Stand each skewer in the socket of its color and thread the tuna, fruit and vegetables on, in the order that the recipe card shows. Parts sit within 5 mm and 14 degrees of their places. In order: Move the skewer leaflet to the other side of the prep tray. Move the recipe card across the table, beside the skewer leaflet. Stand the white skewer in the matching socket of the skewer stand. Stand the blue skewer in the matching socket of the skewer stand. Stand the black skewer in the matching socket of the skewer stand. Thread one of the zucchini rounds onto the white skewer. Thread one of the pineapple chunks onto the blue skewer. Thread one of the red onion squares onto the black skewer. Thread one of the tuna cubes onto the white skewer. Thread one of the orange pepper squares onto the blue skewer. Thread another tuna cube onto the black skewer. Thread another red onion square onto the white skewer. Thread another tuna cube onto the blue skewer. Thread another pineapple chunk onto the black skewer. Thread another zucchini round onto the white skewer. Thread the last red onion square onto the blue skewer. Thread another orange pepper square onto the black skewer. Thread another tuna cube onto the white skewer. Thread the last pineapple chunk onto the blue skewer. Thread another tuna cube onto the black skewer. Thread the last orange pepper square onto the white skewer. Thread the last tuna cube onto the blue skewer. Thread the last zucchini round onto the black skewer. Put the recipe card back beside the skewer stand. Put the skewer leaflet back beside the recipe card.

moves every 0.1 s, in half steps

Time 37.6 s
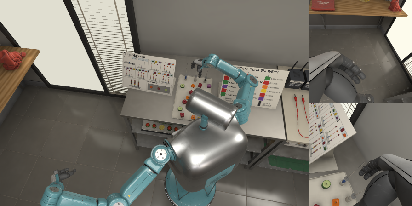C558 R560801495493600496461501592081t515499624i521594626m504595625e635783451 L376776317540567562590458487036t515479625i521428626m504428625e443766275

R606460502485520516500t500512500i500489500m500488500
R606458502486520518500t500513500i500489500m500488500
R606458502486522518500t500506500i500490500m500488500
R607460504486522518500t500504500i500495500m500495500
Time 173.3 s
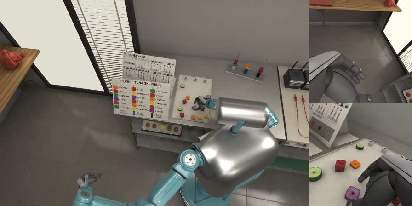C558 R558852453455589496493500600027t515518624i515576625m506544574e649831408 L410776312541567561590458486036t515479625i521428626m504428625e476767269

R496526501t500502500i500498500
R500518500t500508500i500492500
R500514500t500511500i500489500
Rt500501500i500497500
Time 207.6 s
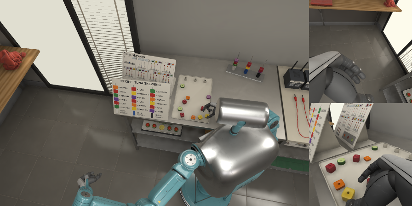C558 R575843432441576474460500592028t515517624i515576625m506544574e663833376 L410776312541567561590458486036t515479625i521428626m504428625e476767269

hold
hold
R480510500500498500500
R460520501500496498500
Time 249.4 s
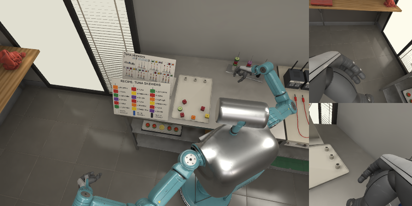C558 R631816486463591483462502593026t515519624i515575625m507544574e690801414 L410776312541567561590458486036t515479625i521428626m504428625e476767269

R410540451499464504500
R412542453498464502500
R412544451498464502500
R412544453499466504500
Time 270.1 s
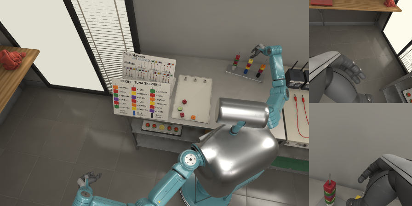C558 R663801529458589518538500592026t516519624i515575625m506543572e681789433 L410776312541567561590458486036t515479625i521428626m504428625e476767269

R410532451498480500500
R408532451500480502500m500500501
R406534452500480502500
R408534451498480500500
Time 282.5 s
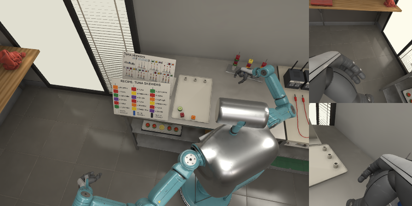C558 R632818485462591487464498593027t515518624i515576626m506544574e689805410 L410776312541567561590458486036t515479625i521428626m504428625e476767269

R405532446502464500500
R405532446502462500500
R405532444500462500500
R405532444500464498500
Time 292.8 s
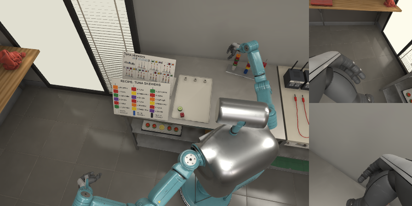C558 R621795527463593501506501600026t515518624i515575626m506544574e659790445 L410776312541567561590458486036t515479625i521428626m504428625e476767269

R404496442496458503500
R404496442498458502500
R405494444498460502500
R405494444496460503500
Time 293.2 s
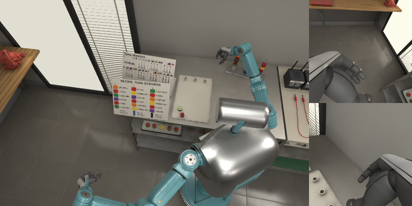C558 R598794513464593488473502596026t515518624i515575626m506544574e654792445 L410776312541567561590458486036t515479625i521428626m504428625e476767269

R404494442497460505500
R404494442499460504500
R404492442498460502500
R405492444498460502500
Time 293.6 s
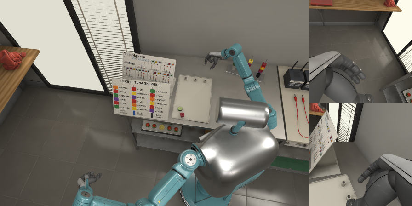C558 R578793500468592477447503584026t515518624i515575626m506544574e644793447 L410776312541567561590458486036t515479625i521428626m504428625e476767269

R405496444496462503500
R407498444498462502500
R410504441498460502500
R420516441498460502500
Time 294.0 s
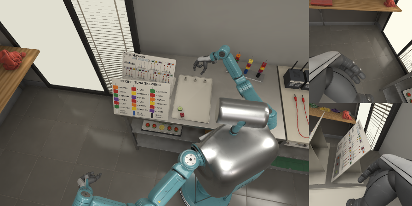C558 R559793488475591467425503566026t515518624i515575626m506544574e632792448 L410776312541567561590458486036t515479625i521428626m504428625e476767269

R431530441498462502500
R442546439498462502500
R452560437498462502500
R460574438498460502500
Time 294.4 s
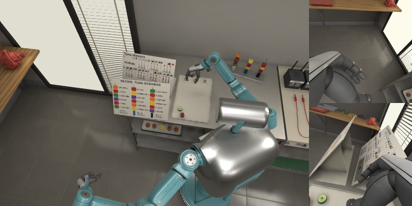C558 R548804474484590460409503542026t515518624i515575626m506544574e625796445 L410776312541567561590458486036t515479625i521428626m504428625e476767269

R466584437496460503500
R468588437496462503500
R468586437498462502500
R468586437498460502500e487522482
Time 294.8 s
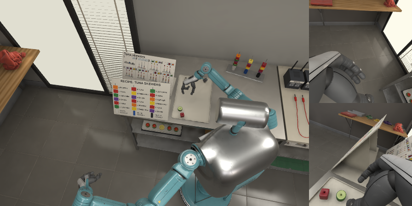C558 R542822461495590456401502514026t515518624i515575626m506544574e620804439 L410776312541567561590458486036t515479625i521428626m504428625e476767269

R468586437498462502500e485516484
R471584438498464502500
R473576442498466502500
R480558457498474502500
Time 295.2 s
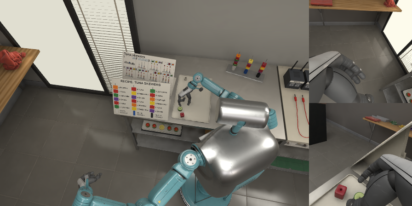C558 R536839448505589455401500488026t515518624i515575626m506544574e615807435 L410776312541567561590458486036t515479625i521428626m504428625e476767269

R487538472500484502500
R494518487500492500500
hold
hold
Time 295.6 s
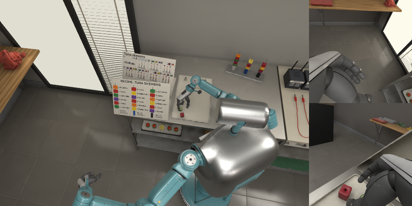C558 R535842446508589455401500483026t515518624i515575626m506544574e612808434 L410776312541567561590458486036t515479625i521428626m504428625e476767269

hold
R495514483
R490528465502500500500
R489534461
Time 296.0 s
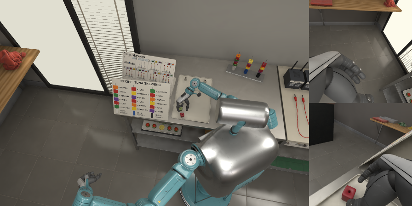C558 R534845442508589455401500483026t515518624i515575626m506544574e613810432 L410776312541567561590458486036t515479625i521428626m504428625e476767269

R491532471
R495532485
R499534494t500503500i500496500
R500528500t500509500i500491500
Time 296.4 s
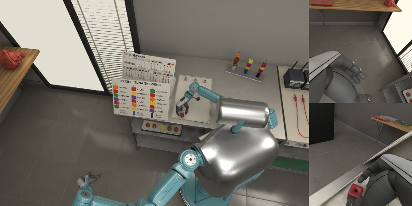C558 R533853438508589456401500483024t515520624i515574626m506544574e613813429 L410776312541567561590458486036t515479625i521428626m504428625e476767269

R500522500t500509500i500490500
R500512500t500505499i500495499
Rt500501500i500497500
Rt500501499i500496499
Rt501507499i501491498m500500498
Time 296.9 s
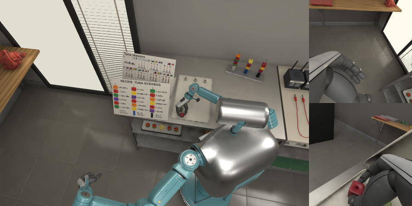C558 R533855438508589456401500483015t515526624i515566626m506544574e612814428 L410776312541567561590458486036t515479625i521428626m504428625e476767269

Rt501512498i501488497m500500497
Rt501512497i501488497m500500497
Rt501512497m500500497
R500494500t501512497i502488497m500500497
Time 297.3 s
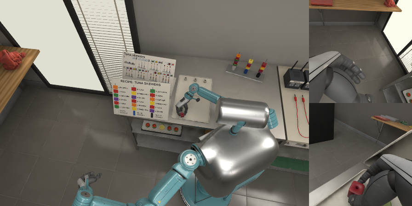C558 R533855438508589456401500483012t515527624i515565625m506544571e612814428 L410776312541567561590458486036t515479625i521428626m504428625e476767269

R502480500m500500497
R509462503500502500500m500500497
R518448509500506500500
R538448522500516500500m500500497
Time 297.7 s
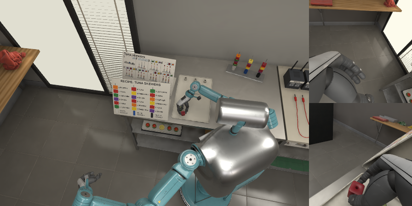C558 R535848439507589456401500485012t515527624i515564625m506544567e615813430 L410776312541567561590458486036t515479625i521428626m504428625e476767269

R568458539500528500500
R586468552498536500500m500500497
R591470555498538500500
R591470555498538500500
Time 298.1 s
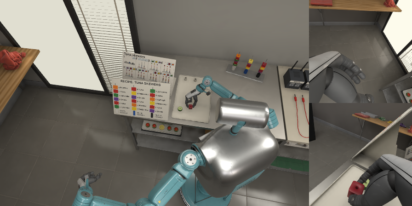C558 R550840449496589455400500509012t515527624i515564625m506544564e633816431 L411776312541567561590458486036t515479625i521428626m504428625e476767269

R591472553500538500500m500501499
R591472553500538500500
R591472555500536498500
R589472555498536498500
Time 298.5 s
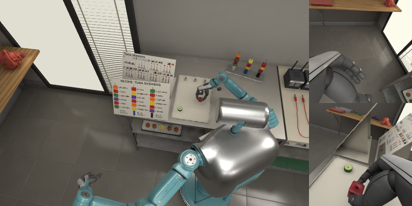C558 R569834460484589458407500536013t515527624i515564625m506545563e651816429 L410776312541567562590458486036t515479625i521428626m504428625e476767269

R589472553498538500500
R591470553500538500500
R591470553500538500500
R589470553500538500500
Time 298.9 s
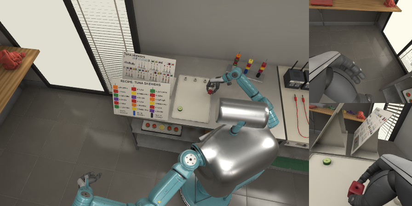C558 R585828470474589463418500557013t515527624i515564625m506545563e665813426 L410776312541567562590458486036t515479625i521428626m504428625e476767269

R588472551500538498500
R589472553500538498500
R589472553500538500500
R591472553500538500500
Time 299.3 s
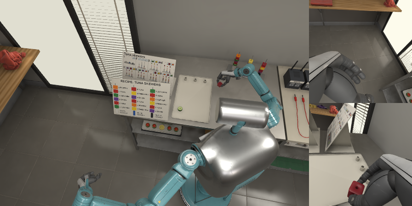C558 R606821483463589473440500580013t515527624i515564625m506545563e676808423 L410776312541567562590458486036t515479625i521428626m504428625e476767269

R590470551500538500500
R588470551500538500500
R588472551500538498500
R588472551500538498500
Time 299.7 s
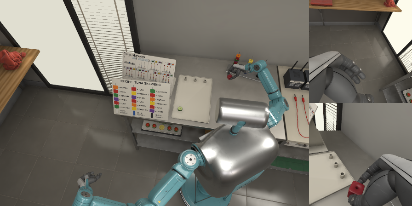C558 R625815494457589484464500593013t515527624i515564625m506545563e683803421 L410776312541567562590458486036t515479625i521428626m504428625e476767269

R588472551500538500500
R586470552500538500500
R586470552500538498500
R586470552500540498500
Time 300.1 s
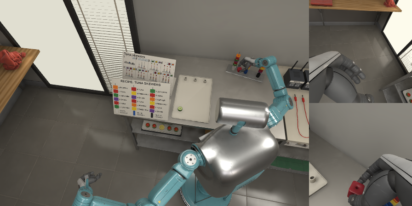C558 R643809506454589495491501600013t515527624i515564625m506545563e687798421 L410776312541567561590458486036t515479625i521428626m504428625e476767269

R586472552500540500500
R586470552502538500500
R588470551502538498500
R584472552500538498500
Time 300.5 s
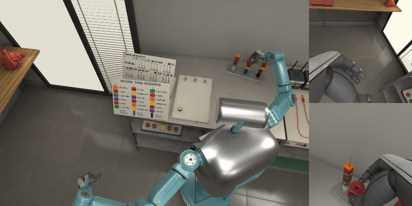C558 R662803517455589508519500598013t515527624i515564625m506545563e688791424 L410776312541567561590458486036t515479625i521428626m504428625e476767269

R580474549500536500500
R566478541500530500500
R548484528502522498500
R525492516502512498500
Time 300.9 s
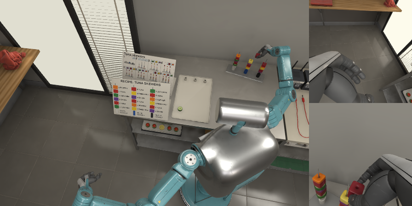C558 R676798526458589518540501592013t515527624i515564625m506545563e687785429 L410776312541567561590458486036t515479625i521428626m504428625e476767269

R509496506
hold
hold
hold
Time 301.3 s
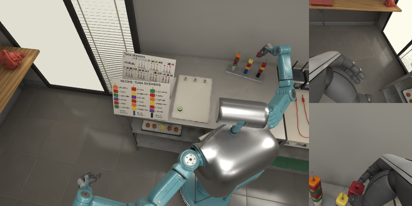C558 R677797527459589519542500591013t515527624i515564625m506545563e687785429 L410776312541567561590458486036t515479625i521428626m504428625e476767269

R485504517500504500500
R471506532500506500500
R469508532
R478506522
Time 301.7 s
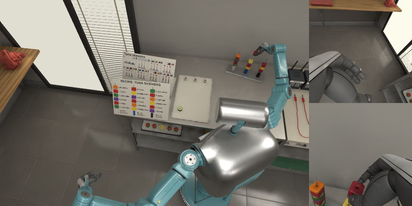C558 R672799532459589520544500590013t515527624i515564625m506545563e682785433 L410776312541567561590458486036t515479625i521428626m504428625e476767269

R490510512t500512497
R497516505
R500520500
R500522500
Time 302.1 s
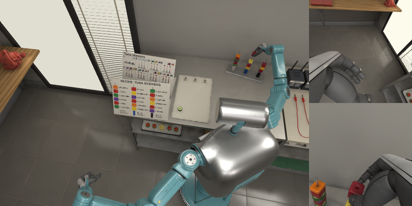C558 R672802533459589520544500590013t515527624i515564625m506545563e681786434 L410776312541567561590458486036t515479625i521428626m504428625e476767269

R500534500
R500546500
R500552500
R500550500
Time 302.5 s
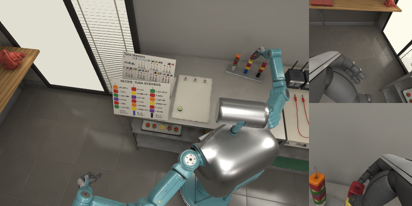C558 R671811533459589520544500590013t515527624i515564625m506545563e681790432 L410776312541567561590458486036t515479625i521428626m504428625e476767269

R500536498
R500518500
R500506500
hold
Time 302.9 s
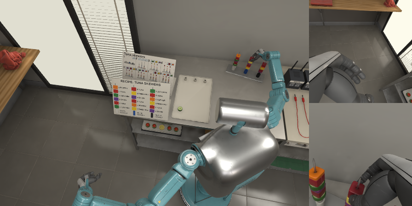C558 R671815533459589520544500590013t515527624i515564625m506545563e681792431 L410776312541567561590458486036t515479625i521428626m504428625e476767269

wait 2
Rt501506499i501494499
R500498500t499500500i500499500
R500496500t500499500i500501500
R500494500t500498500i500501500
R500482500t500498500i500502500
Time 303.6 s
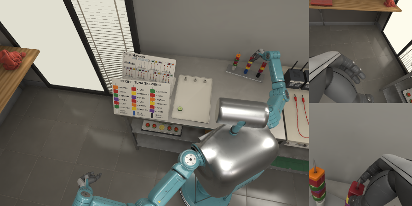C558 R671815533459589520544500590015t514525624i515566626m506545563e681792431 L410776312541567561590458486036t515479625i521428626m504428625e476767269

R498464502t500498500i500502500
R498438500t501494500i500507500m500499504
R491422497t501499500i500502500m500500506
R468444481500498500500t501495500i500506499m500500506
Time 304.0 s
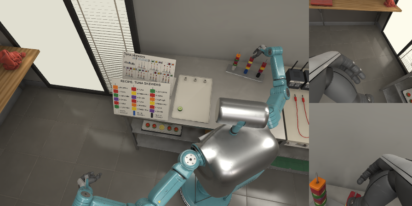C558 R671803533459589520544500590022t515521624i515571626m506544566e681787433 L410776312541567561590458486036t515479625i521428626m504428625e476767269

R443482463500496500500t500493500i500508499m500500506
R424512451500494500500t500493500i500508500m500500502
R415524444500494500500m500499504
R411530443498494500500
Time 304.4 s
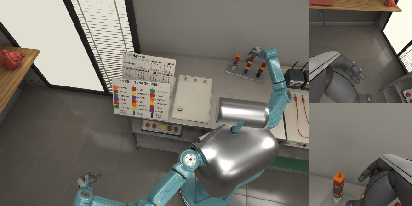C558 R658802525459589519542499591031t515515624i515579625m506544571e684792428 L410776312541567561590458486036t515479625i521428626m504428625e476767269

R408532441498494500500
R408532441498494502500m500500501
R411532443500494502500
R411532443498494500500
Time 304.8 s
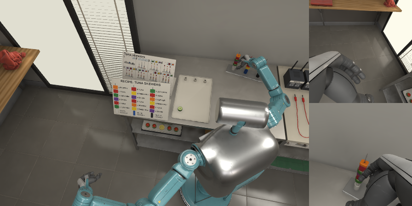C558 R637809511458589518538499593032t515514624i515580626m506543574e683800424 L410776312541567561590458486036t515479625i521428626m504428625e476767269

R409532443498494500500
R408532441498494500500
R410532441500494500500
R411532443500494500500
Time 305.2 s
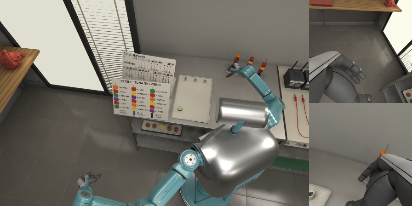C558 R618816499458589516534500594032t515514624i515580626m506543574e677807423 L410776312541567561590458486036t515479625i521428626m504428625e476767269

R411532443498492500500
R411530443
R411530443500494500500
R409530443500494500500e449530499
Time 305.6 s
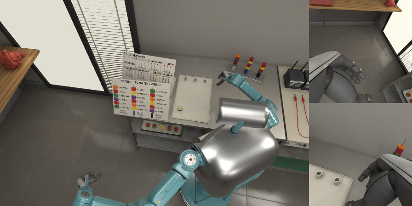C558 R599822487457589514530500595032t515514624i515580626m506543574e668815423 L410776312541567561590458486036t515479625i521428626m504428625e476767269

R410530441500494500500e447530497
R410530441500494500500e440532496
R411532443498494500500e436532493
R411532443498494500500e435528489
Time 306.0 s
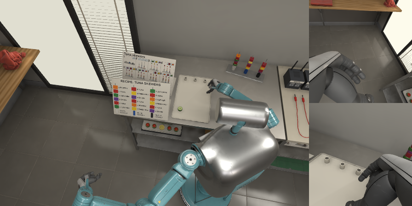C558 R580829474457589512526500596032t515514624i515580626m506543574e655821422 L410776312541567561590458486036t515479625i521428626m504428625e476767269

R411530443500494502500e434526485
R410530441500494502500e432524484
R410532441500494500500e430522482
R411532443500494500500e429518480
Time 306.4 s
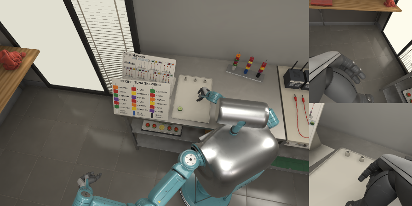C558 R561835462456589510523500597032t515514624i515580626m506543574e641826419 L410776312541567561590458486036t515479625i521428626m504428625e476767269

R411530443500494500500e431514478
R413528444500494500500e433510477
R420526449500494500500e439506476
R440520462e456504481
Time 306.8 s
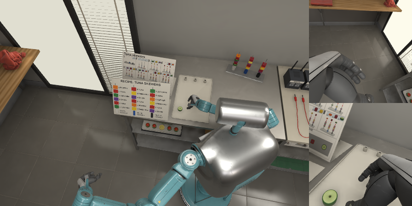C558 R543841451456589509518500598032t515514624i515580626m506543574e626829414 L410776312541567561590458486036t515479625i521428626m504428625e476767269

R463514474
R483506487498498502500
hold
R500500500
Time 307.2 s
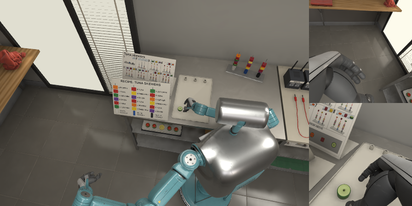C558 R538843447455589508517500598032t515514624i515580626m506543574e623829412 L410776312541567561590458486036t515479625i521428626m504428625e476767269

R500500500500500500500
hold
R491510506
R473526517502500498500
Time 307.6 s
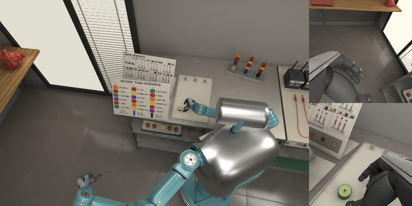C558 R537844448455589508517500598032t515514624i515580626m506543574e622829412 L410776312541567561590458486036t515479625i521428626m504428625e476767269

R465536522502502498500
R469538522
R480536514
R491532506
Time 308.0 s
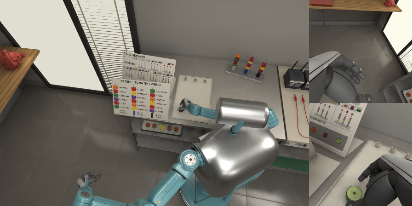C558 R531852452456589509518500598032t515514624i515580626m506543574e618828412 L410776312541567561590458486036t515479625i521428626m504428625e476767269

R498526500t500506500i500494500
R500520500t500511500i500489500
R500512500t500508500i500491500
Ri500495499
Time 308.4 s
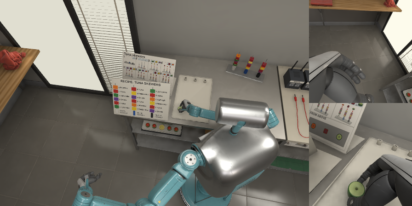C558 R531856452456589509518500598020t515522624i515571626m506543574e618829410 L410776312541567561590458486036t515479625i521428626m504428625e476767269

Rt501508498i501492498m500500497
Rt501513497i501488497
Rm500500497
Rt500507499i501492499m500500497
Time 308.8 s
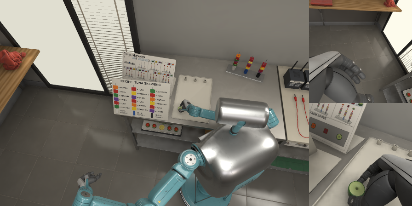C558 R531856452456589509518500598017t515524624i515569625m506543571e618829410 L410776312541567561590458486036t515479625i521428626m504428625e476767269

Rt500503500i501496500m500500497
R500498500i501496499m500500497
R502486500m500500497
R504470499e500494512
